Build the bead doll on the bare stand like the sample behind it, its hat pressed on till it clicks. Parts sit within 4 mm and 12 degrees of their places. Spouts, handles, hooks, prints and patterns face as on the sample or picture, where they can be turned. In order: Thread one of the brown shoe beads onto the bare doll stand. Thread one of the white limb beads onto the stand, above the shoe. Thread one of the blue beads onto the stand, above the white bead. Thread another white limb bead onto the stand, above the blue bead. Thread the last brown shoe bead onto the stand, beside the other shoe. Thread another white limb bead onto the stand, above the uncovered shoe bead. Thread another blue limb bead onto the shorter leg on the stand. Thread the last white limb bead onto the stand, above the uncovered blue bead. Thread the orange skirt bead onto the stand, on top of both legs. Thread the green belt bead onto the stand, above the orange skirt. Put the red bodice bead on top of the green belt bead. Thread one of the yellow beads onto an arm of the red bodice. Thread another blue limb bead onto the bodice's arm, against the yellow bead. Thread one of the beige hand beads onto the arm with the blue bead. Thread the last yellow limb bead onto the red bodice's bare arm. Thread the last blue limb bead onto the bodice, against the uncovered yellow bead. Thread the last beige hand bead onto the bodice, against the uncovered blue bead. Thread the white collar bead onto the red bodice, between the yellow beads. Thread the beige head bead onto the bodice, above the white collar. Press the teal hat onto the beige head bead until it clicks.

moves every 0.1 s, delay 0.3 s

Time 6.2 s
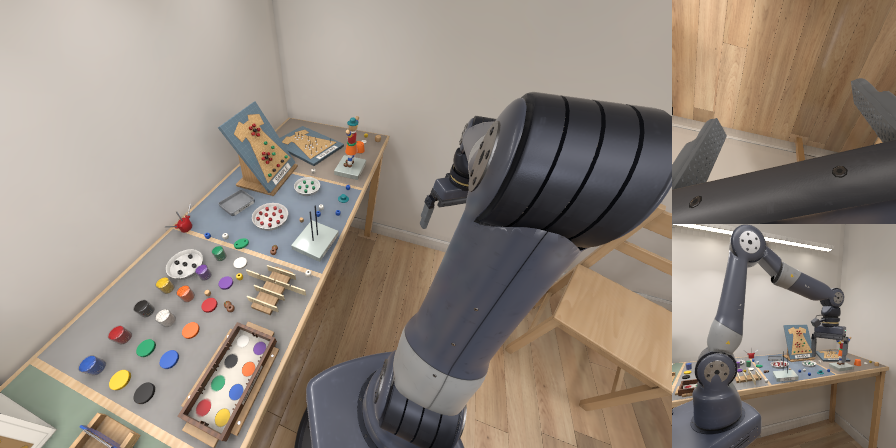C548 R569622363500600500402500478110e542530289

hold
R497498499
R491495499
R482494499
R473496498499501501460
R461500497496503501460
R449504496494504502460
R441506495492505503460
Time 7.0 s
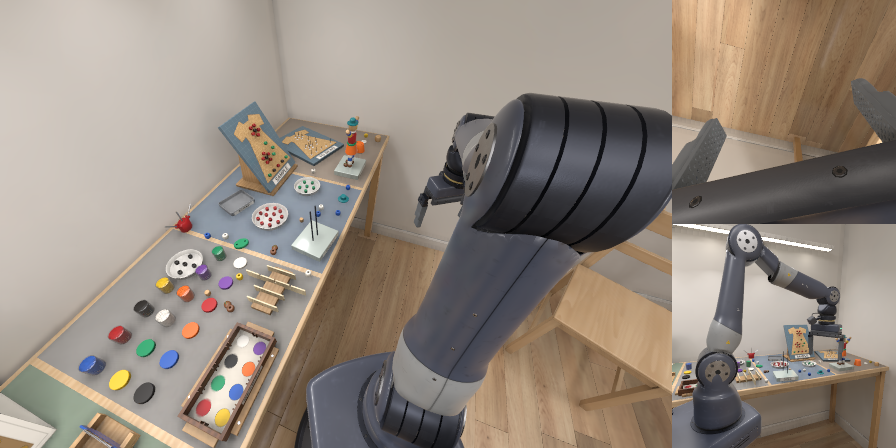C548 R562620362500600499402499479102e539529287

R437508495491506503460
R437509495490506503462
R436510495490506503500
R436510495490507502500
R435511495489507502500
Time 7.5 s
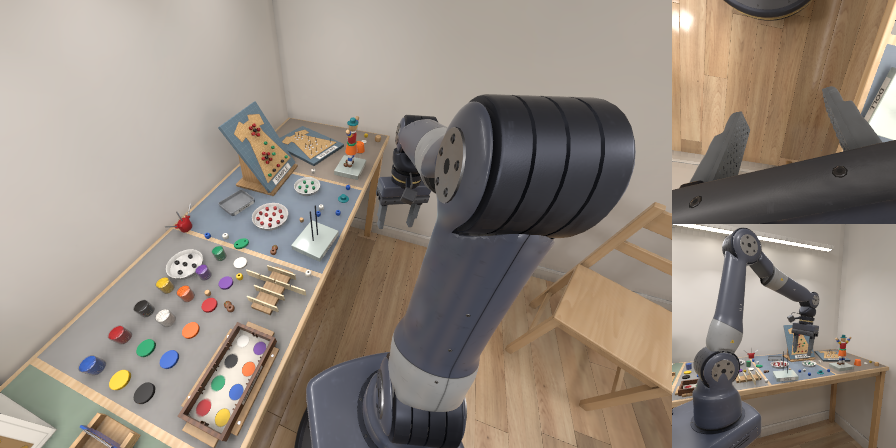C548 R530624359496599484401494489057e533530291

R436511495489506503500
R436510495489506502500
R435510495490507502500
R436510496490507502500
R435510496489506502500
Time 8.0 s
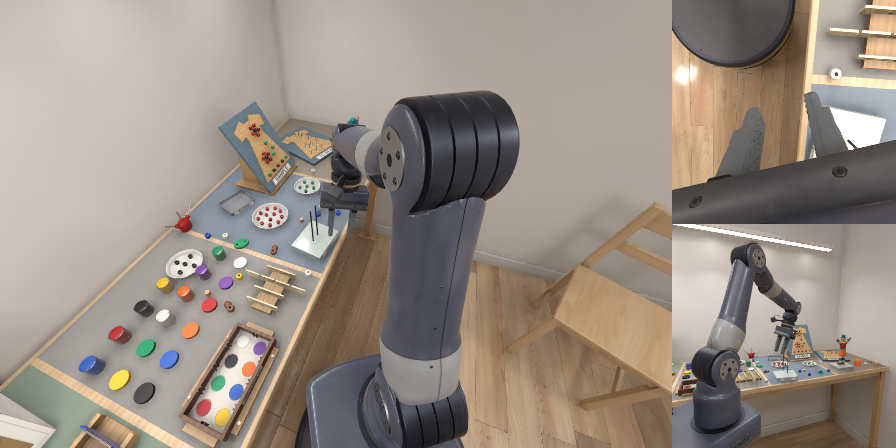C548 R494630355491593465400492503037e522535303

R435510496489506501500
R436510496489506501500
R437510496489506501500
R438511496489506501500
R436512496489506500500
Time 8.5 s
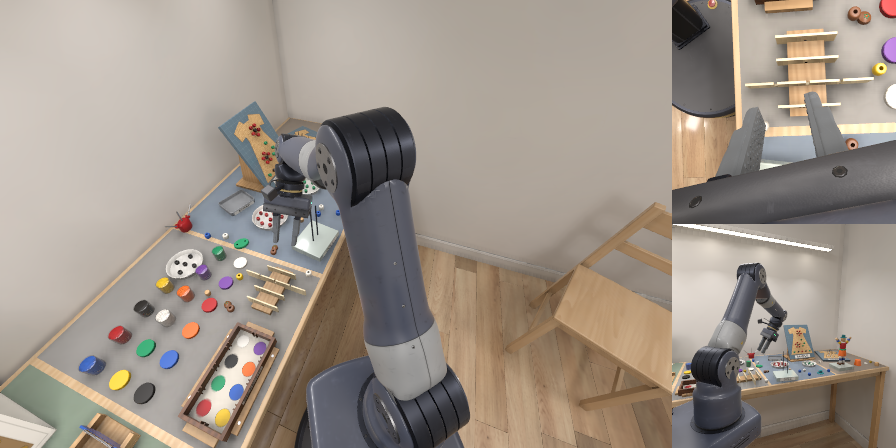C548 R459636352486585449401493515037e505546316

R438513496490505500500
R440513496491505500500
R450513497493504501500
R461513498496502501500
R473512500498501501500
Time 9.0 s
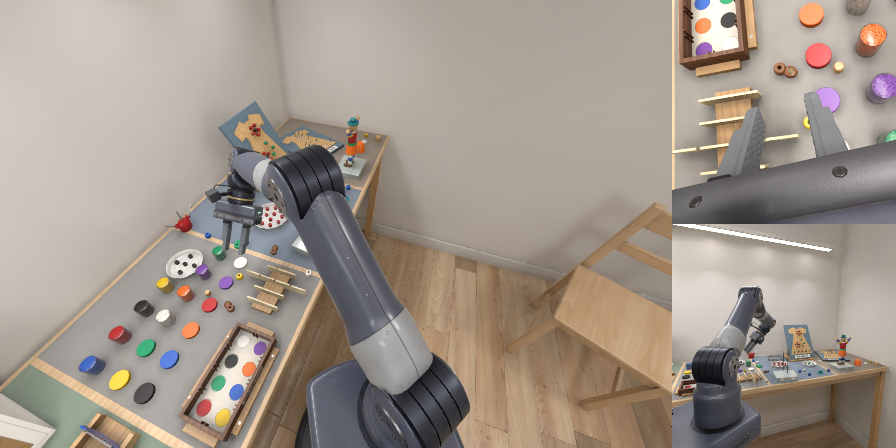C548 R425642348482574435403499526037e486567326

R484510500499501501500
R493507500
hold
R500500500
hold
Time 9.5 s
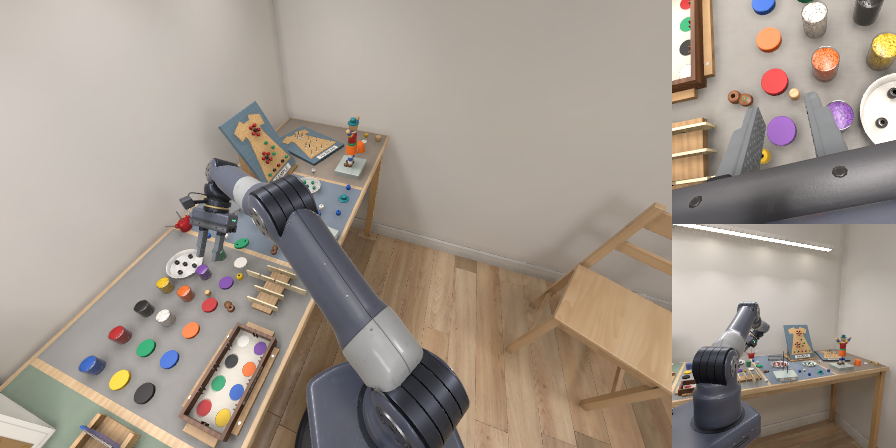C548 R411649347481571432404500527037e478580328

hold
hold
R502498499
hold
R502498499
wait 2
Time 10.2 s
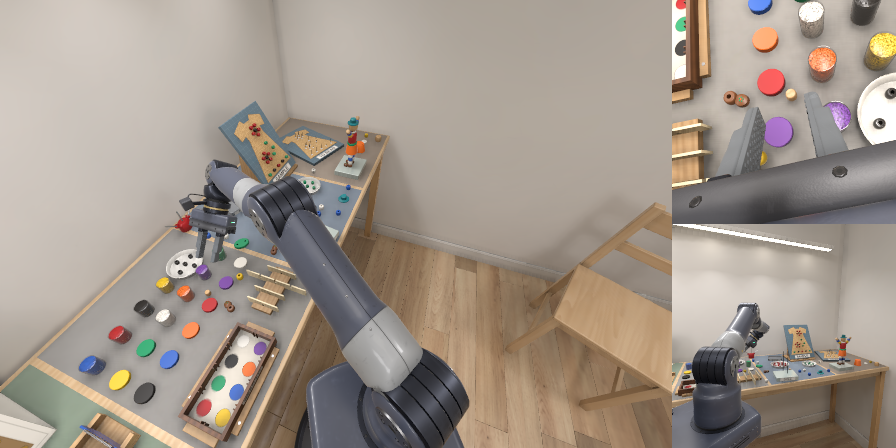C548 R411649347480571432404500528037e478579328

hold
B501498502
B504494507
B509488515
B514481523
B518475530
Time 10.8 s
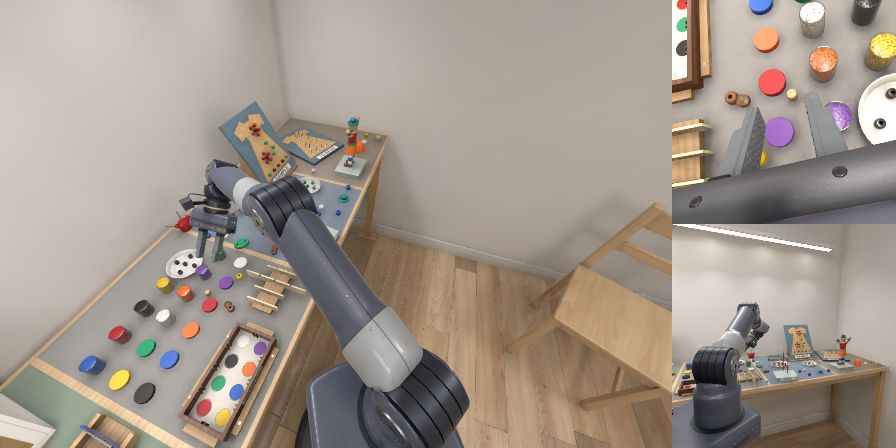C548 R412649347480571432404500528037e478579328

B521471536
B526466543
B530461550
B533457554
B536453559
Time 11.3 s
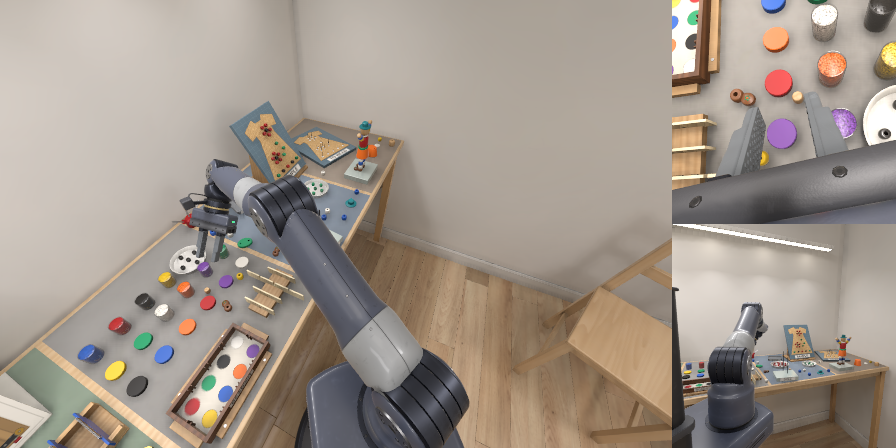C548 R412649347480571432404500528037e479579329

B538450562
B541448566
B543446569
B544445570
B544444571
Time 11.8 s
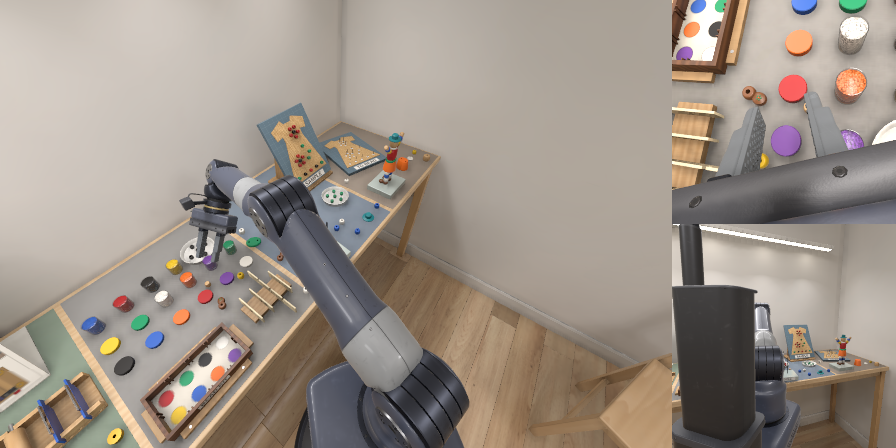C548 R412649347480571432404500528037e479579330

B543445570
B542446569
B542447569
B541448566
B539450562
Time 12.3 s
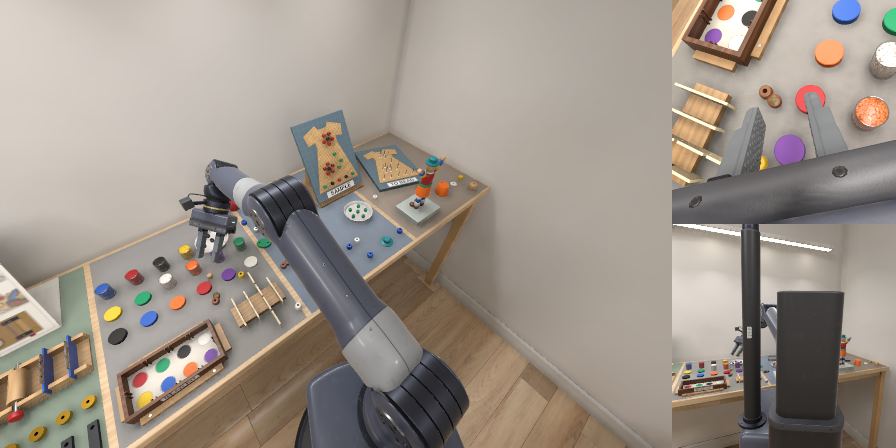C548 R411649347480571432404500528037e478579329

B536454558
B533457555
B528463547
B525467542
B521471536
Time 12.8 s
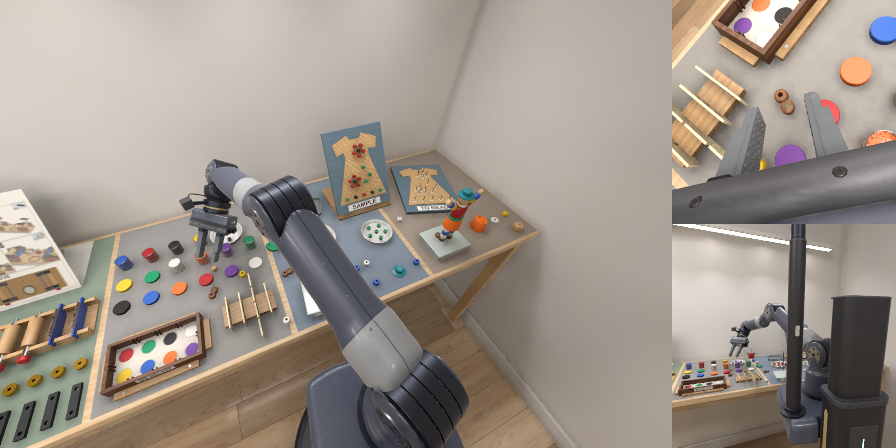C548 R411649347480571432404500528037e478579329

B517476529
B513482522
B508489514
B504495507
hold
